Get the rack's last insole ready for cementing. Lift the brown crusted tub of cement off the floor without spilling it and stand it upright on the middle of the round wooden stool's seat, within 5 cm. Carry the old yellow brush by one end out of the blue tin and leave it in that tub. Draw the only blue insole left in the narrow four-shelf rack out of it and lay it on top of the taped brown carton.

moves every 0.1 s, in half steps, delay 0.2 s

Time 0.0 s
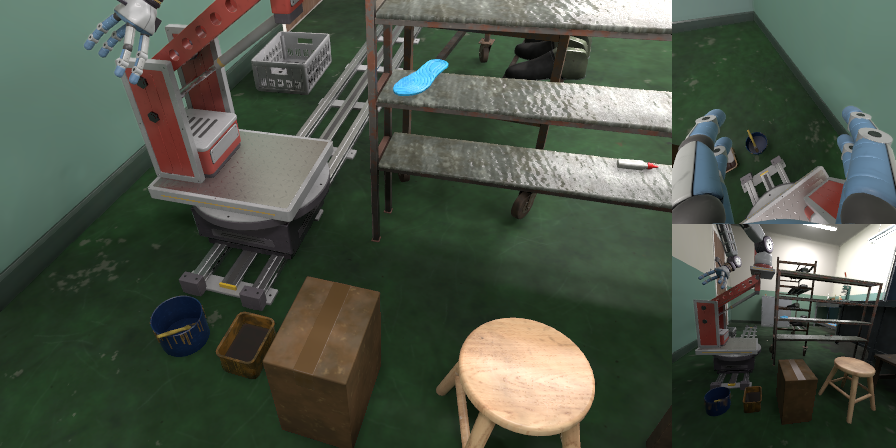C541 R370608523440567456432487572126t518426647i518574647m482574647r482426647e385476540

hold
R506504495500498500500
R516510488500496500500
R534520475500494500500
R549528463498490501500
R567536450497486499500
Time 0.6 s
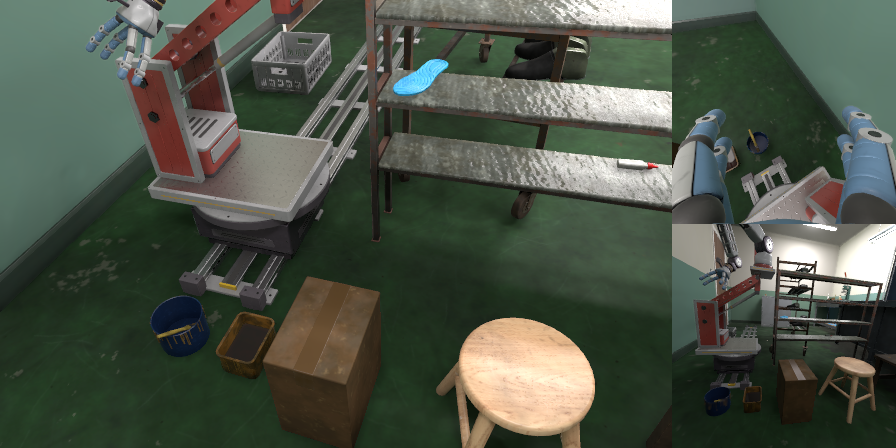C541 R372610522441567455431487571126t518426647i518574647m482574647r482426647e386477538

R578542445497482499500
R589544441497480499500
R590546443498480501500
R594544446498480501500
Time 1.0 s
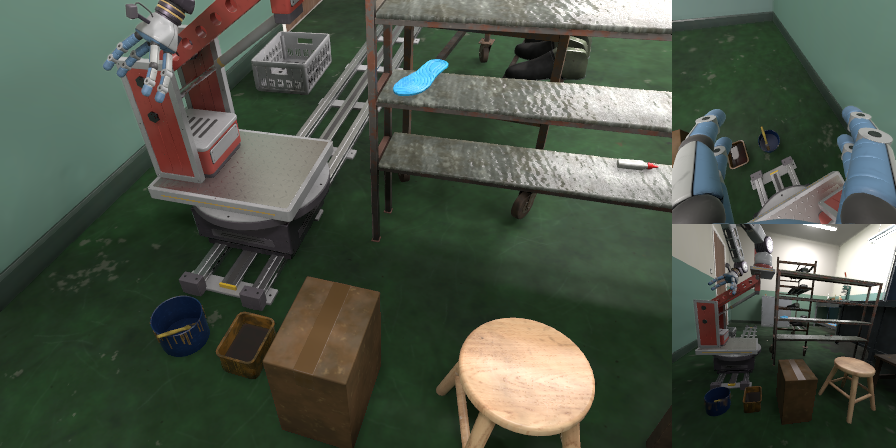C541 R386617512446567449424488564126t518426647i518574647m482574647r482426647e390486525

R596542449497480499500
R599540452497478499500
R599540457497478499500
R601540460497478499500
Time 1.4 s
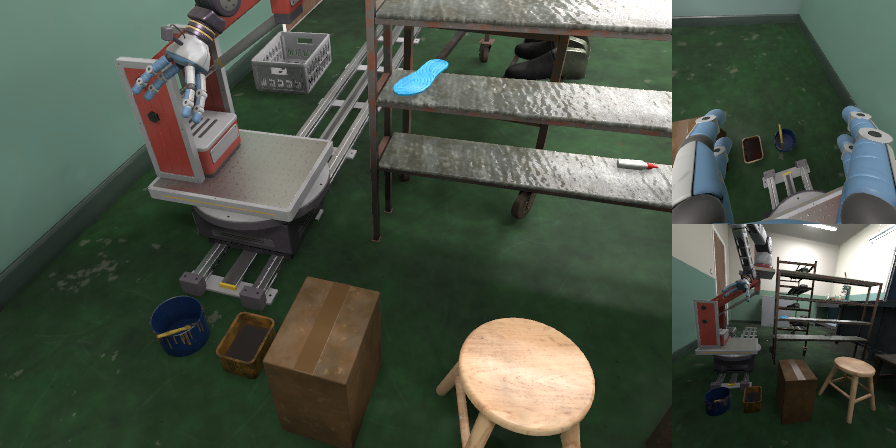C541 R405626501454566441416489553126t518426647i518574647m482574647r482426647e403499507

R602538464497478499500
R607536468497476499500
R607534473496476497500
R607534477498476496500
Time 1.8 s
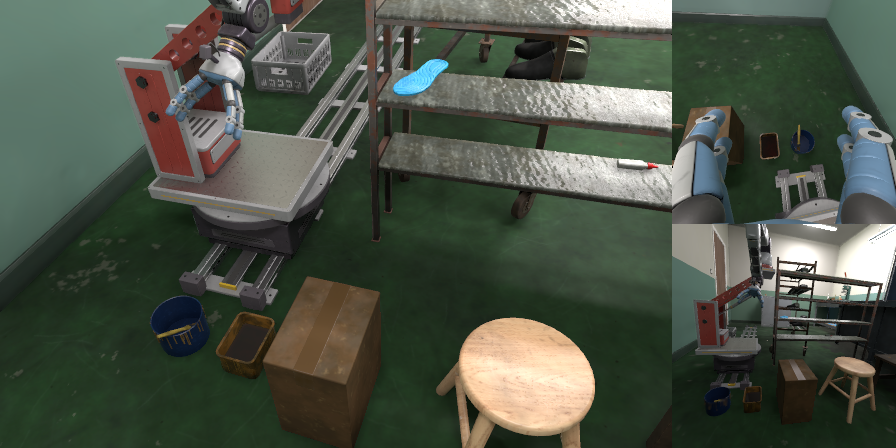C541 R425633493464565434409490540126t518426647i518574647m482574647r482426647e422511492

R608534479499476498500
R611532486497474499500
R611530491497474499500
R612528497496474497500
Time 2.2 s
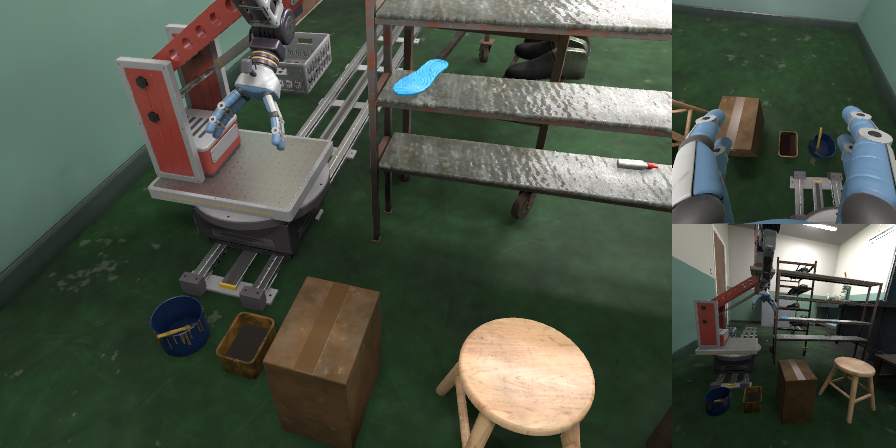C541 R447640488476565428403492525126t518426647i518574647m482574647r482426647e446521483

R612528502496474497500
R612526506496474497500
R612526510499474498500
R611524518498472496500
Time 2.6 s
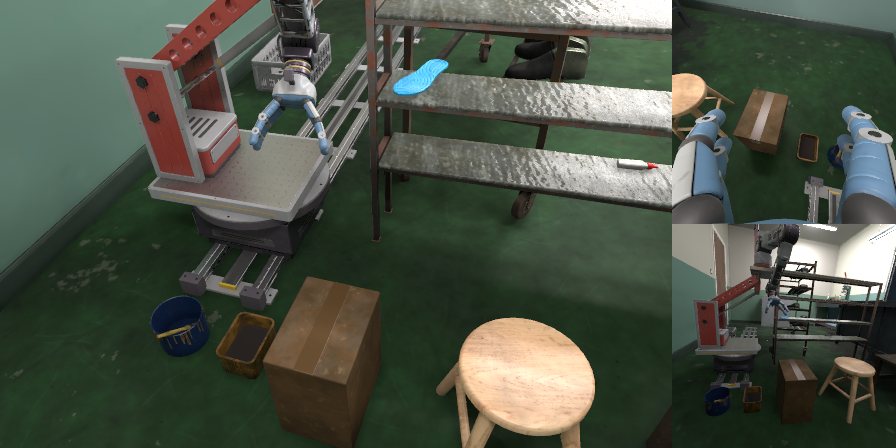C541 R470646487490563423400494507126t518426647i518574647m482574647r482426647e474529480

R609524523498472496500
R608522530498472496500
R608522535498472496500
R606520540496470497500
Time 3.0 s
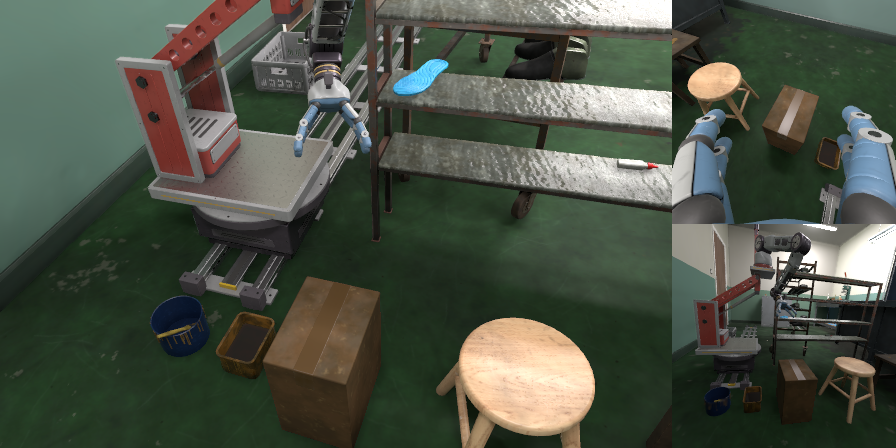C541 R492651491506563422401495489126t518426647i518574647m482574647r482426647e502536485

R604520545498470496500
R599518550498470496500
R596518556498472496500
R595518563498472496500
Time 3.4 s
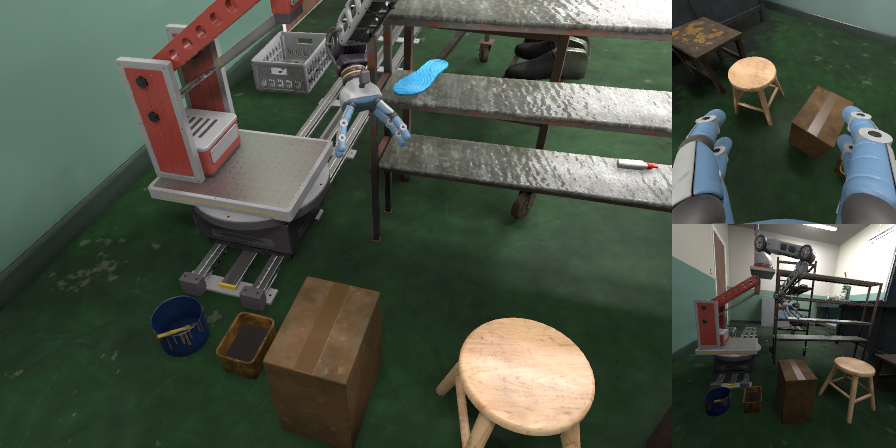C541 R514655499523561424405497469126t518426647i518574647m482574647r482426647e528541498

R594518566498472496500
R583516566501472497500
R572514563501474497500
R556510551501480497500
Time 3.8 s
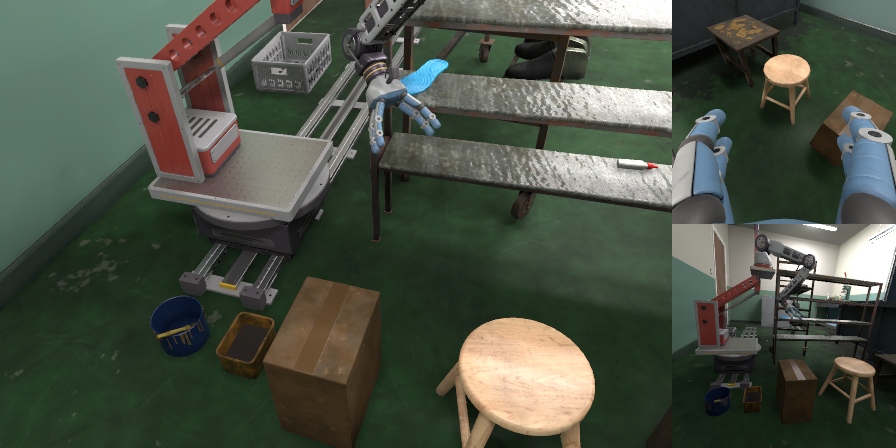C541 R533658512539559429413499451126t518426647i518574647m482574647r482426647e550545518

R540506536499486498500
R523504520
R509502509
hold
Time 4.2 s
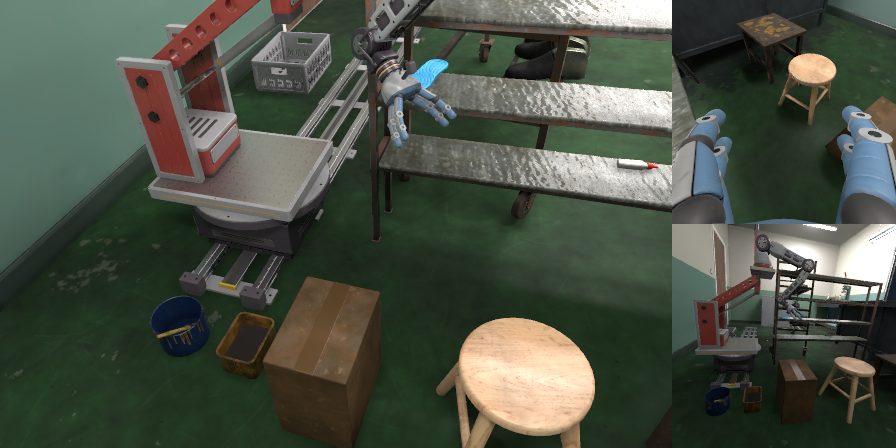C541 R544660522548559435420500441126t518426647i518574647m482574647r482426647e561547534

hold
hold
R500498500
R498490501e493488499
R496476502e485470505
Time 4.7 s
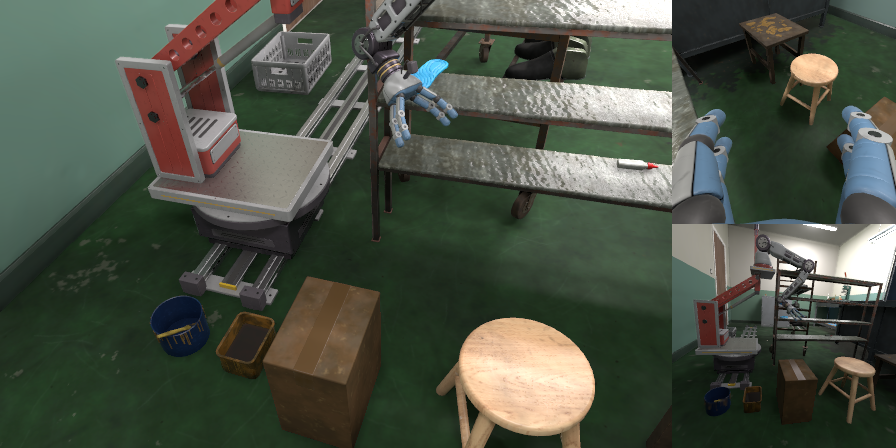C541 R544660522548559435420500441126t518426647i518574647m482574647r482426647e562547536

R494458501e478448510
R495446503e478434515
R496446502500500500500e477430516
R498450501e475432517
